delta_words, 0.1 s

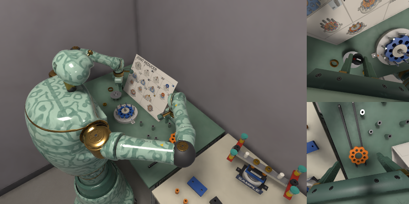R 108 839 634, 0 100 0, -59 0 80, 110. L -232 896 1032, 0 100 1, 0 1 -100, 31. Base. Camera 1002, 0 71 71, 100 0 0

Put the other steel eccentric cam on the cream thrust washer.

R right 0 tipaway 0 L right 15 up 3 near 63 tipnear 1 ccw 20 close 31 B500500500
